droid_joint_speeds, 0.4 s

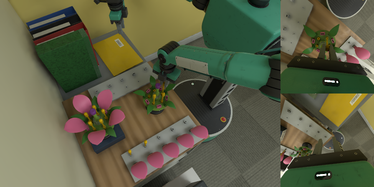R joints 106 63 -91 108 -74 102 86, 517 -341 1087, -8 4 -100, -63 -77 2, 34. L joints 125 12 -122 110 -61 60 105, 475 3 1000, 0 1 -100, -42 91 1, 13. Torso joints 610. Base. Camera 799 349 1716, -24 -43 -87, -87 50 -1

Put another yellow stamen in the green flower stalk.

[0.00, 0.00, 0.00, 0.00, 0.00, 0.00, 0.00, 0.69, -0.03, -0.02, -0.02, 0.00, -0.03, -0.04, 0.02, 1.00, 0.000, 0.000, 0.000, 0.000]
